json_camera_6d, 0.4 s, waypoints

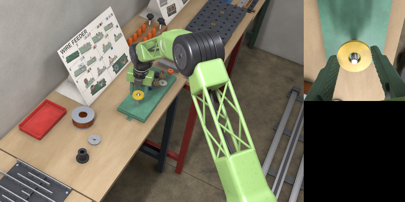R -60 -30 1760, -9 69 72, 97 22 -9, 52. Base. Camera 1352, 9 -69 -72
{"arm": {"position": [-0.060, -0.030, 1.760], "rotation": [0.219, -0.692, 0.687, 0.971, 0.222, -0.086], "gripper": 0.052}, "base": [0.000, 0.000, 0.000]}

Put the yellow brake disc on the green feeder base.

{"arm": {"position": [-0.061, -0.027, 1.763], "rotation": [0.221, -0.693, 0.686, 0.971, 0.224, -0.086], "gripper": 0.042}, "base": [0.000, 0.000, 0.000]}
